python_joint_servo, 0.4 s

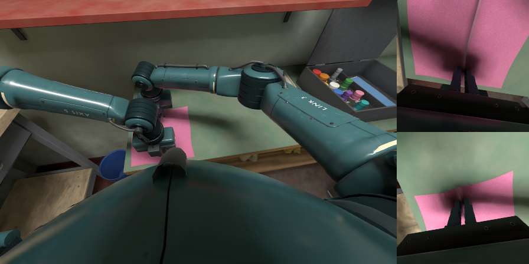R joints 78 -5 -91 63 68 -80 -110, 519 86 15, 20 0 -98, 0 -100 0, 9. L joints 97 28 -117 123 -103 67 -83, 341 82 14, 8 0 -100, 0 -100 0, 9. Torso joints 363. Base. Head -8 55. Camera 100 -10 458, 57 -8 -82, -14 -99 0
right.servo_j([1.357, -0.079, -1.590, 1.106, 1.192, -1.403, -1.925])
right.gripper.move(0.009)
left.servo_j([1.689, 0.488, -2.039, 2.147, -1.797, 1.173, -1.441])
left.gripper.move(0.009)
torso.move(0.363)
base.move(0.000, 0.000, 0.000)
head.move(-0.141, 0.959)

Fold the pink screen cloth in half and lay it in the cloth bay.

right.servo_j([1.354, -0.077, -1.594, 1.107, 1.188, -1.401, -1.924])
right.gripper.move(0.004)
left.servo_j([1.684, 0.489, -2.042, 2.142, -1.798, 1.169, -1.446])
left.gripper.move(0.004)
head.move(-0.143, 0.957)
